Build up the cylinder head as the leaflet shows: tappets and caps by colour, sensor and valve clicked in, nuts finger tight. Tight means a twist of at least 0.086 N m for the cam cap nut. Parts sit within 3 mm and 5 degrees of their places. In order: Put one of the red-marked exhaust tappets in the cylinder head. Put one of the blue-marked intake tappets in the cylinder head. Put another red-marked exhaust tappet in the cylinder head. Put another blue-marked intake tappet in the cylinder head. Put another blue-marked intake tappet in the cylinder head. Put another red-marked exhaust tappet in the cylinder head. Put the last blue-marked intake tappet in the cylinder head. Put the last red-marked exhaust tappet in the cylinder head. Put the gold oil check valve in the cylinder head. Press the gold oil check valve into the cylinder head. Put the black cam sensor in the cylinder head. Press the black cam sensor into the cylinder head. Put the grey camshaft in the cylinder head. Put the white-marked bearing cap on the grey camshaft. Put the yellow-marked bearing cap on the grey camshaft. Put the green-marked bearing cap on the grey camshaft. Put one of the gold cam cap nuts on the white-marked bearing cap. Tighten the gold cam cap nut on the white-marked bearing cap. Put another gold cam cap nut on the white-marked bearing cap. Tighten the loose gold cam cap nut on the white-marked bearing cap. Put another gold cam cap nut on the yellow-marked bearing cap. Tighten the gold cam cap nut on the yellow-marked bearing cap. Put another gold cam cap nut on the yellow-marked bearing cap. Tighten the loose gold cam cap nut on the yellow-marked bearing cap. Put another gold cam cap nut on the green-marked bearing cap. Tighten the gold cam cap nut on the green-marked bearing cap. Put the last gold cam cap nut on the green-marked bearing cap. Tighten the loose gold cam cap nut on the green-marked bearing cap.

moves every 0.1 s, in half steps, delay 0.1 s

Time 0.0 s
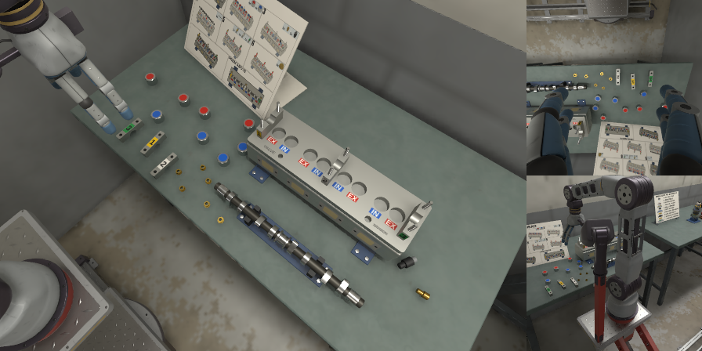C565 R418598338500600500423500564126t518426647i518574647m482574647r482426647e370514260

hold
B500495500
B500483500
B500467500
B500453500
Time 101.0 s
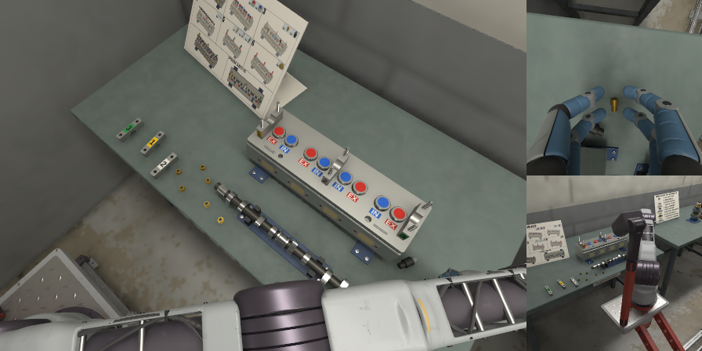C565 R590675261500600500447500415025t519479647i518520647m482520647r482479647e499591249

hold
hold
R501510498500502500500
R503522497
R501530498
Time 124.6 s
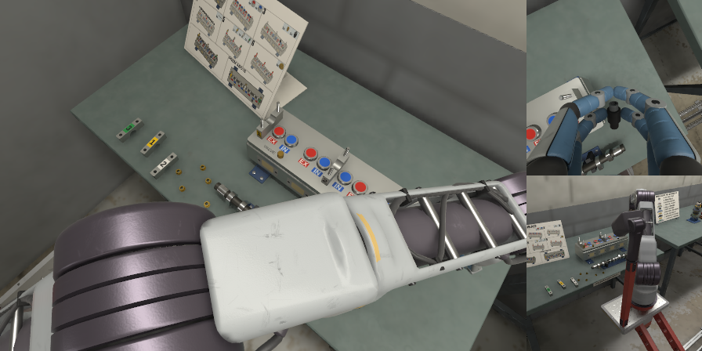C565 R582634285537592510540494408000t519493646i518506646m482516647r482482647e475551256

R449460520518500450500
R451470521520500451500
R457480517516500459500
R467488511513500466500
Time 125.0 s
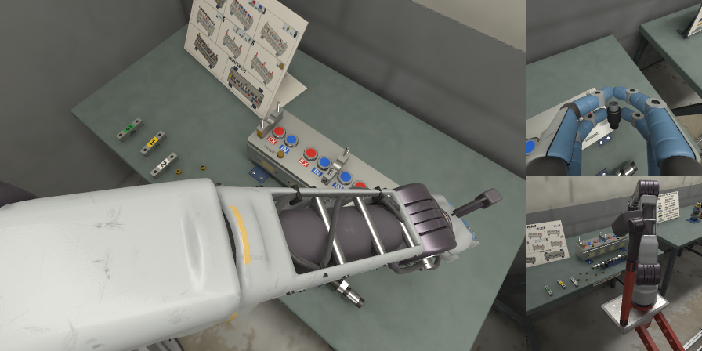C565 R572626290567571521537493407000t519493646i518506646m482516647r482482647e456533253

R471492512513500469500
R466492519517498467500
R459496521519498461500
R454502521520498457500
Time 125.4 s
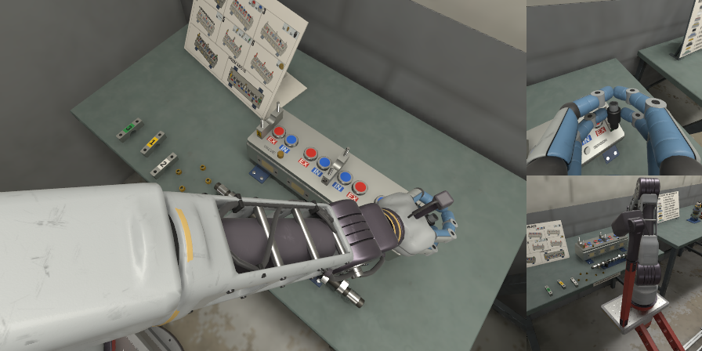C565 R566623293581551528536495407000t519493646i518506646m482516647r482482647e449529252

R452506523522500456500
R454514521522500456500
R455524522520498457500
R459536521516498462500
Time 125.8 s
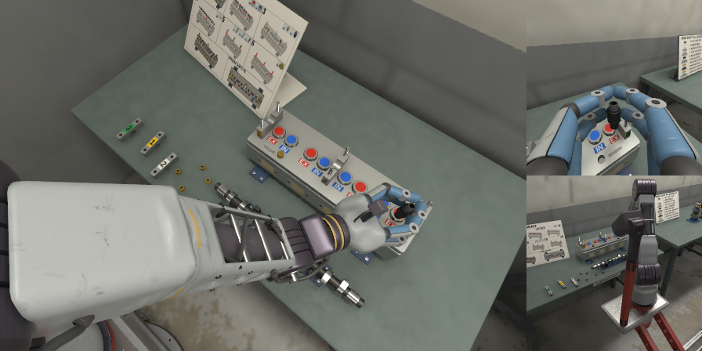C565 R556624297592518534535498406000t519493646i518506646m482516647r482482647e452531257

R463550519514498468500
R473562514510498479500
R485570508
R495562503500500500500
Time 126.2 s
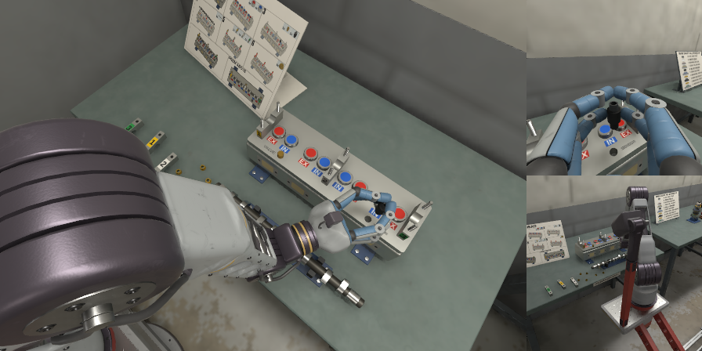C565 R549634300593498536536500407000t519493646i518506646m482516647r482482647e465544266

R500548503497500503500
R502526501
hold
hold
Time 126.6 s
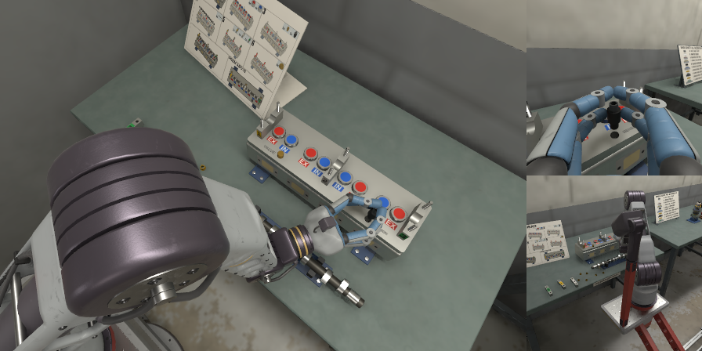C565 R549642301593499536536499407000t519493646i518506646m482516647r482482647e471551269

hold
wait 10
R498506499497500503500
R497514497495500506500
R497516497
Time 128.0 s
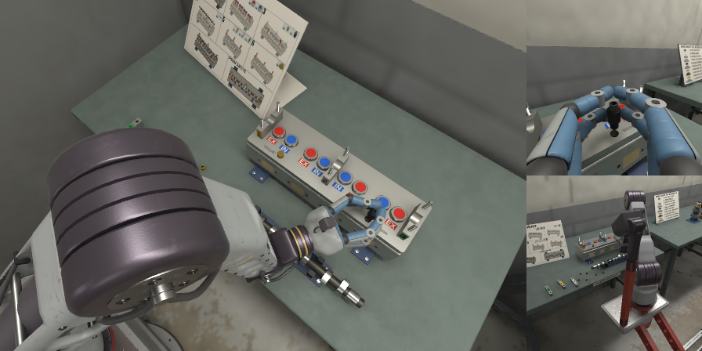C565 R549643301593501536536499407000t519493646i518506646m482516647r482482647e471551269

R498514499
R500510500
R502506501
R503504503
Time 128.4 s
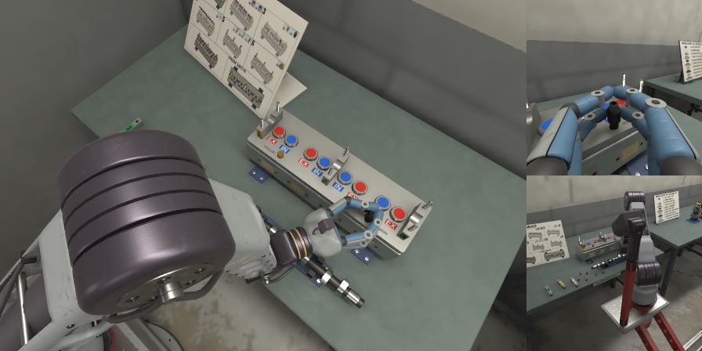C565 R548646301593503536536498407000t519493646i518506646m482516647r482482647e472553270

R506504502
R504504501
R500504500
R498504499
